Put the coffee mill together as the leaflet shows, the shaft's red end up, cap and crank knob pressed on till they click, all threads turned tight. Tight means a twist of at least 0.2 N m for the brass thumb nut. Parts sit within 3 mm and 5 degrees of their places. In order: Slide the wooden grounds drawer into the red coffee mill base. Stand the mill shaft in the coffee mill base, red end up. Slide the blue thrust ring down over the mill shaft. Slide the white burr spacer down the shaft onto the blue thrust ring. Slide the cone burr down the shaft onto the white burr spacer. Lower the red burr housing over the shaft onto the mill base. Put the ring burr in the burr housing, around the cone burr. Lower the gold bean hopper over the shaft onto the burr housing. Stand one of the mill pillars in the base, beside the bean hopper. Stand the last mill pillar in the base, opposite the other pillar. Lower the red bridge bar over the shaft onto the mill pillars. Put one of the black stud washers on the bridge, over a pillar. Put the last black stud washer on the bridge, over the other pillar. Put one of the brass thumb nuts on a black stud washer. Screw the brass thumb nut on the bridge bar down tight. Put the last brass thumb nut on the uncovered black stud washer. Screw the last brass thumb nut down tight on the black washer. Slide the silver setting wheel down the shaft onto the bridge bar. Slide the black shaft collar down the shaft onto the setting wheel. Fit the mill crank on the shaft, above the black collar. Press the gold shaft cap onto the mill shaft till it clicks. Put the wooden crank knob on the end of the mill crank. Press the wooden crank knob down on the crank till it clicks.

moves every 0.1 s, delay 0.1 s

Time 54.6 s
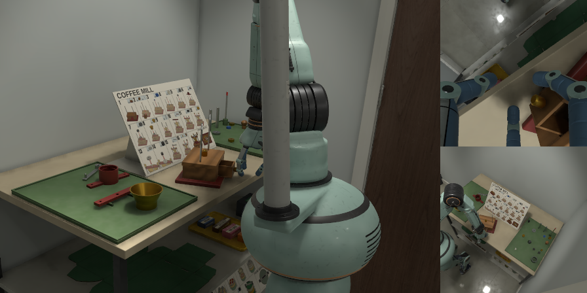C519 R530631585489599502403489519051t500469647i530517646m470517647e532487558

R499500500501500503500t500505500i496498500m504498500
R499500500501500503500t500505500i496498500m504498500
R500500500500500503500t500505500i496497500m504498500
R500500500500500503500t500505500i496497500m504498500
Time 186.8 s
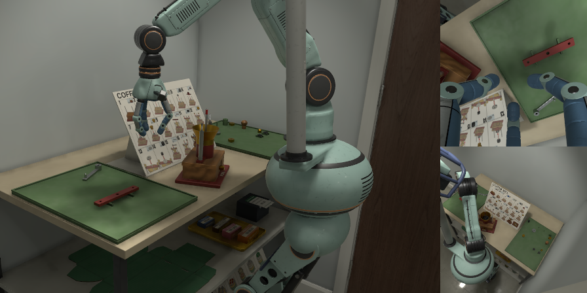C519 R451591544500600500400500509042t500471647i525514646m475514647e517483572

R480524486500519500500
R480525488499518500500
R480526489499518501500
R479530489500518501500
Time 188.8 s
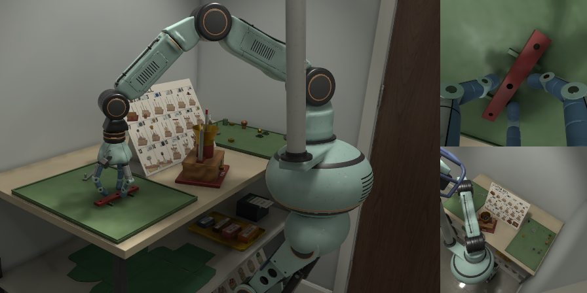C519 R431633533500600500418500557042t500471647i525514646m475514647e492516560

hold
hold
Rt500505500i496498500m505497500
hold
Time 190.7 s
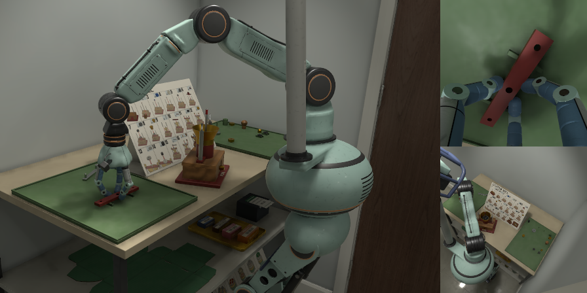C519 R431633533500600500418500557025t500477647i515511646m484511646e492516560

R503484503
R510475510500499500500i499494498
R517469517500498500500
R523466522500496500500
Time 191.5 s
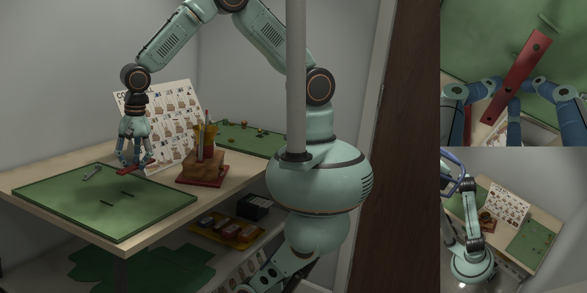C519 R446611547499600499412499548025t500476647i515509646m484510646e509490572

R530468529501494499500
R530468529501494499500
R530468530500493499500
R530469530500493499500
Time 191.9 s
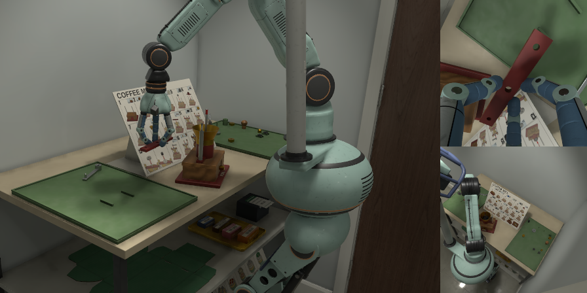C519 R459597560498600499408499539025t500476647i515509646m484510646e525477581

R530469530501493499500
R530469529501493499500
R530470530500494499500
R531471531500494499500
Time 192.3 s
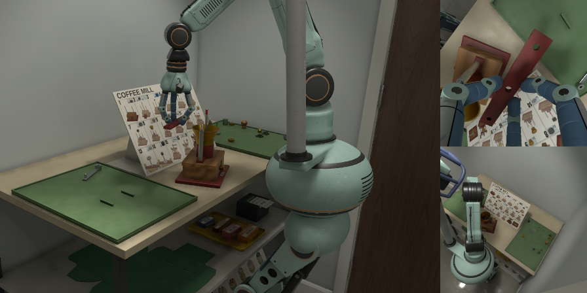C519 R472584573498600499404499529025t500476647i515509646m484510646e544469587

R531472531501494499500
R529476529501495499500t500508497m499496499
R526481526501497499500
R521490520501498499500
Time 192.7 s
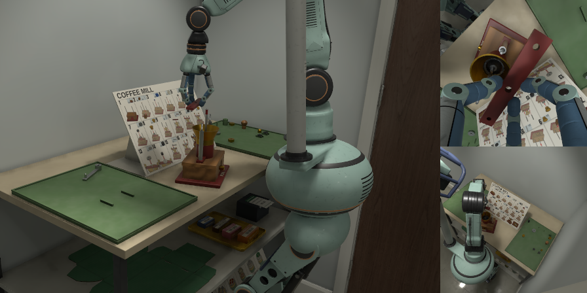C519 R485573586498600499402499521025t500476647i515509646m484510646e562465590

R516499515
R508507509500500499500
R502510504
R500507501
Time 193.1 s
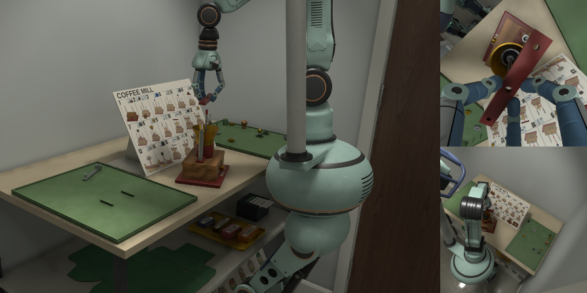C519 R491574592499600499402499520025t500476647i515509646m484510646e564465590

hold
hold
hold
R499504500500500498500
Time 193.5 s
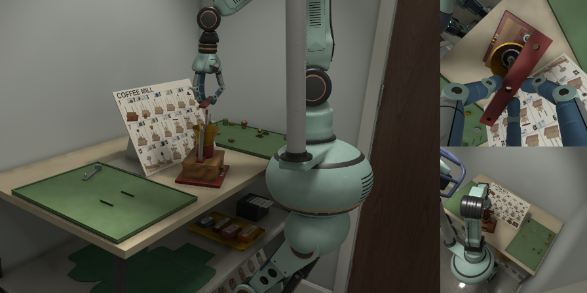C519 R491575592499600500402499520025t500476647i515509646m484510646e564465590

R499508500500500496500
R499510500
R499510500
R500510500
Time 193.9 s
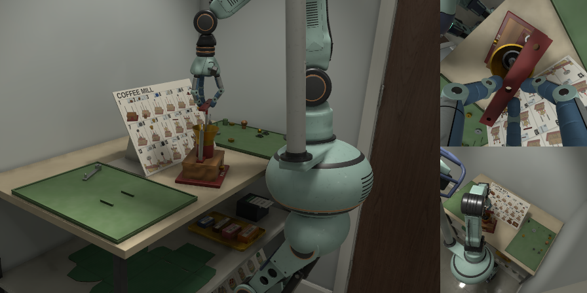C519 R491579592503600500402503520025t500476647i515509646m484510646e559466590

R500510500
R500511500
R500512500
R500511500
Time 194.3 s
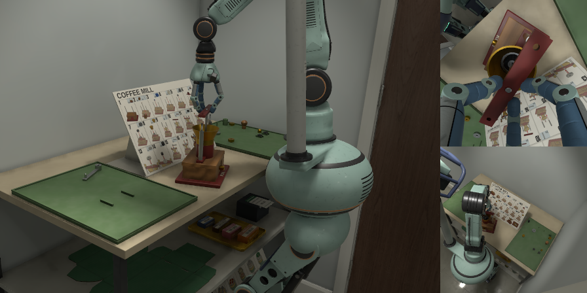C519 R491584592503600500402503520025t500476647i515509646m484510646e555466591

R500509500
R500505500
hold
hold
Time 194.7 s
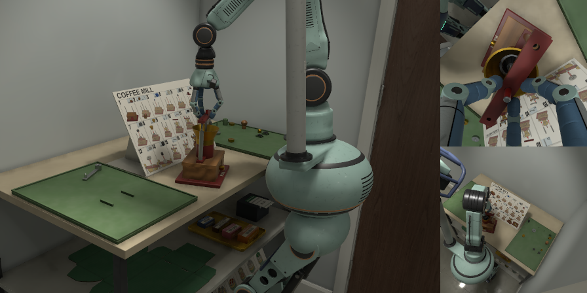C519 R491587592503600500402503520025t500476647i515509646m484510646e553467591

R500501500499500500500
R500503500
R500503500
R500503500
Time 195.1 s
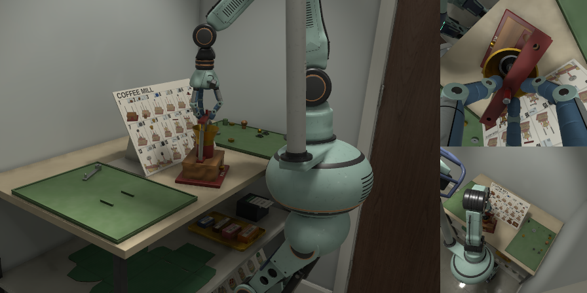C519 R491588592503600499402503520025t500476647i515509646m484510646e552467591

R500502500
hold
hold
R500505500
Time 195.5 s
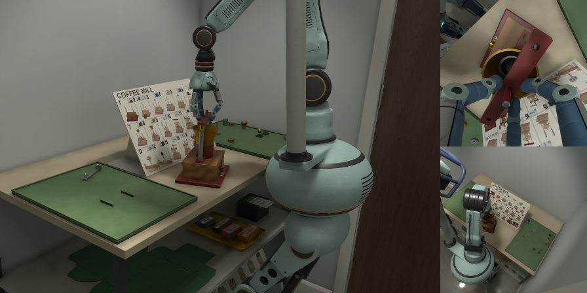C519 R491589592503600499402503520025t500476647i515509646m484510646e552467591

R500511500
R500513500
R500511500
hold
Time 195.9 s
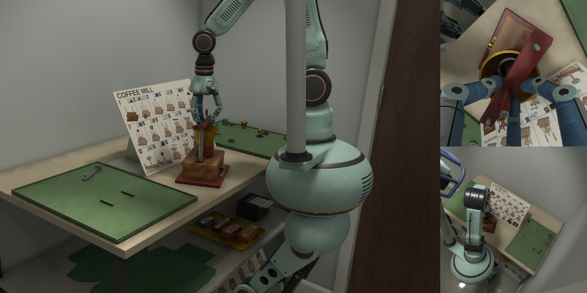C519 R491593592503600499402503520025t500476647i515509646m484510646e548468591

R500501500
hold
hold
R500500500t500506498i500497500m500497500
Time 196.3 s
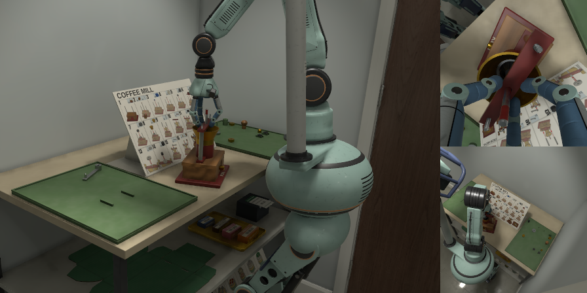C519 R491594592503600499402503520025t500476647i515509646m484510646e547468591

Rt500502499i500499500m500499500
Rt500499500i501500500m499501500
Rt500497500i503501500m497501500
Rt500495500i505502500m495502500
hold
Rt500499500
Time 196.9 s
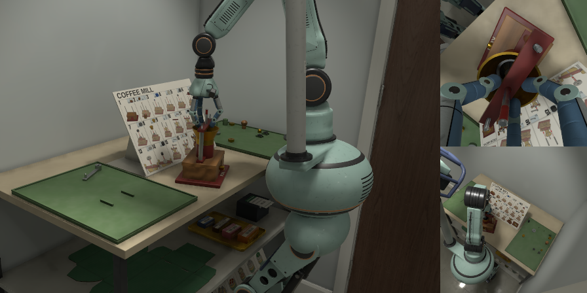C519 R491594592503600499402503520033t500471647i519511646m481512646e547468591

Ri504502500m497501500
R500499500m497501501
R500494500i503502501
R500487500m498501501
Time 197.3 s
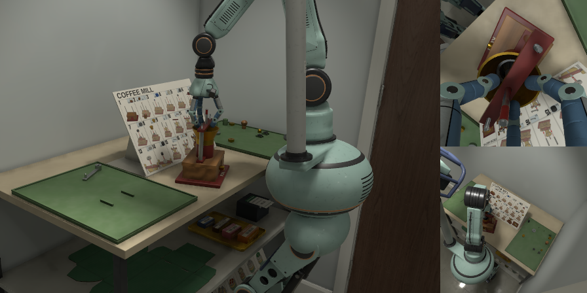C519 R491594592503600499402503520038t500471647i522513646m477513646e548468591

R500479500m499501500
R500473500i501500500
R500472500
R500476500
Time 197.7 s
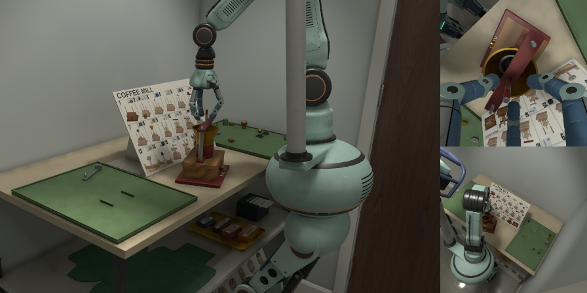C519 R491584592503600499402503520040t500471647i524514647m476514646e557466590

R500482500
R500488500
hold
hold
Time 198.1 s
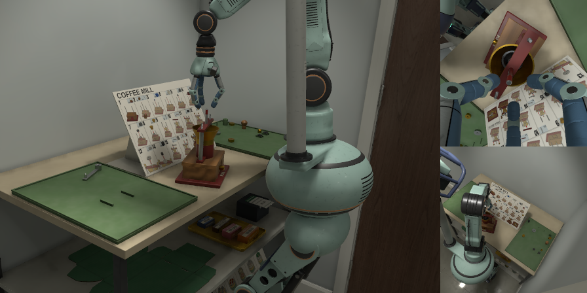C519 R491577592503600499402503520041t500471647i524514647m476514646e560466590

hold
Rt500498501i502501501m497501501
Rt500485504i513508504m486508504
Rt500468504i530517504m470517504
Rt500459500i539523500m461523500
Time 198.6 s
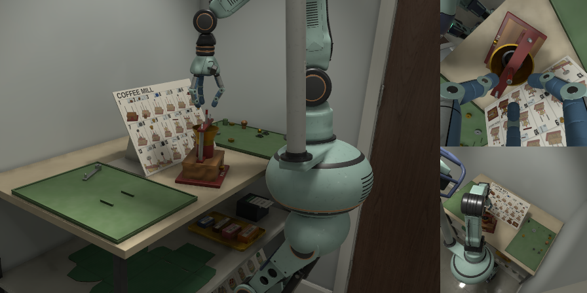C519 R491577592503600499402503520058t500462650i531518650m468518649e560466590

Rt500465496i534520496m466520496
Rt500478495m480512495
Rt500487497i509505497
hold
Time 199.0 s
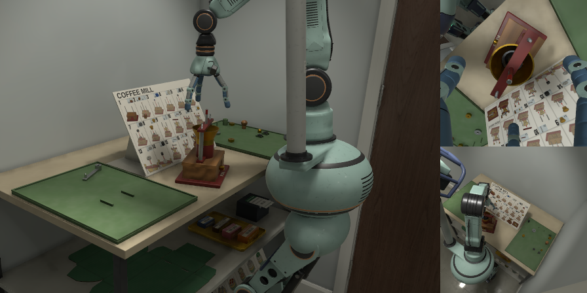C519 R491577592503600499402503520142t500421647i569540648m431540647e560466590

hold
Rt500501500
R501497503t500514500i490494500m510494500
R504491509500499500500m511494500
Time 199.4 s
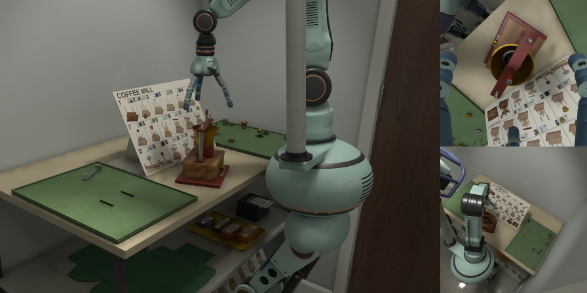C519 R491577592503600499402503520142t500418647i570541647m430541647e561466590

R511490519t500511499i491495499m510494499
R518493532500498500500t500507500i492495499m509495500
R522497541501496500500t500506500i491495499m510494500
R524501545501494500500t500505500i490494500m511494500
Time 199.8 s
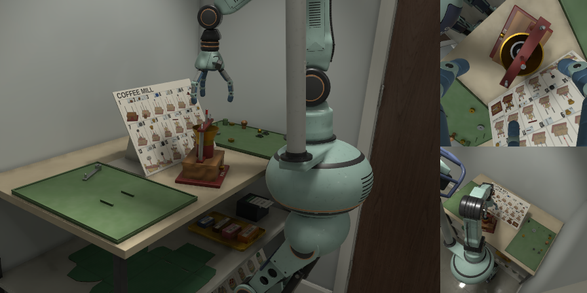C519 R497573602502600498402503517116t500433647i557533647m444533647e567465589

R524505547501492500500t500506500i490494500m510494500
R525508547501492500500t500507500i489494500m510494500
R525511547501492499500t500508500i490494500m510494499
R524512546501491499500t500508500i490494497m510494496
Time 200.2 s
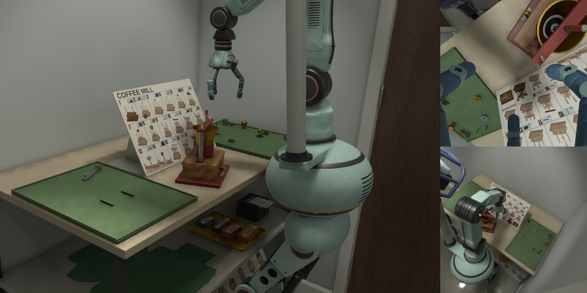C519 R507576623502600499400502506091t500441647i544526647m456525647e567465587

R525514546501491500500t500509500i490494493m510494492
R525515546502492500500t500509499i489494488m512493487
R524516545502492500500t500509498i489494489m510494490
R523518545501492500500t500512492i490494493m509495494
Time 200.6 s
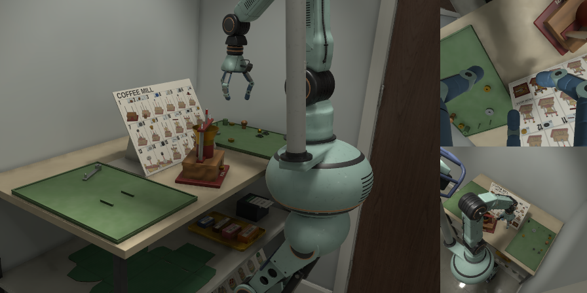C519 R518582643501600499400501493062t500452646i530518637m471517636e560466593

R524520545501492500500t500512490i492495497m503498498
R524520544501491500500t500513489i495497499m505497500
R523521543501491500500t500510493m503498500
R522523543502492499500t500508496
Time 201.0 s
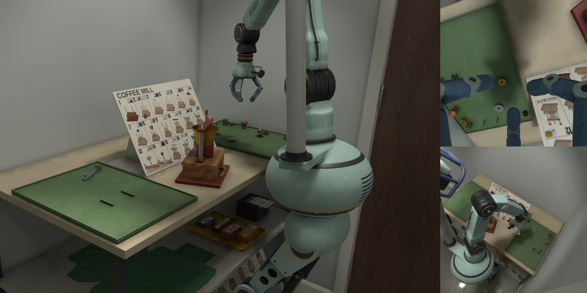C519 R530591665500600499402500479038t500470634i521512633m478513633e554470608

R522524542502492499500t500506499
R522525541501492500500t500495503i497498499m503498499
R522527541501492500500t500497501i493496496m507496496
R522529540501492500500t500503499i500500501m500501500
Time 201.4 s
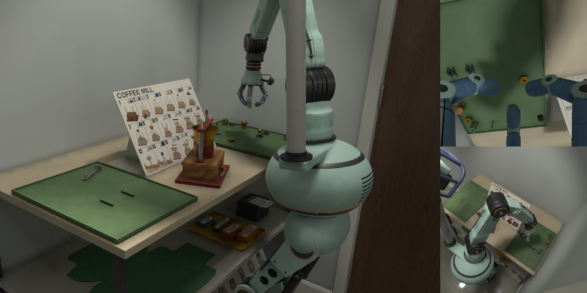C519 R538601681500600500405500469034t500471634i520511632m480511632e552477625

R521531540501492500500i502501501m498501501
R520533538501493500500
R517533532501495500500m498501501
R514532526501497500500
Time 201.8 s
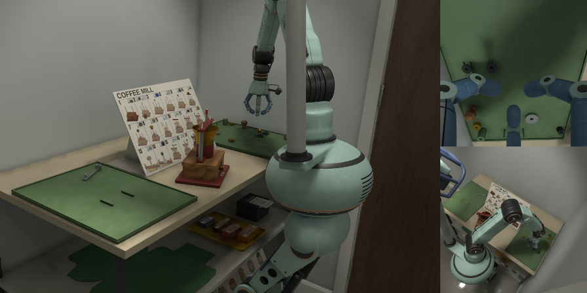C519 R548616699500600500409500458031t500476633i520512632m480512632e554488643

R509527518
R505520510
R502512504
R500505501
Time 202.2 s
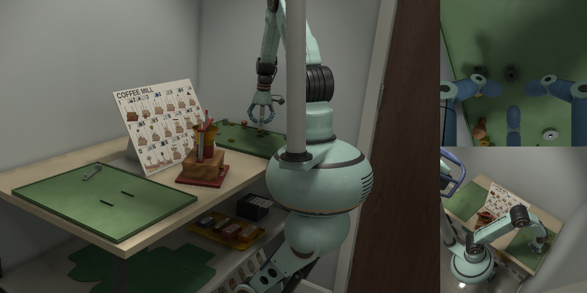C519 R551624704500600500410500457032t500476633i520512632m479512633e555495650

R500501500
hold
hold
R500507500
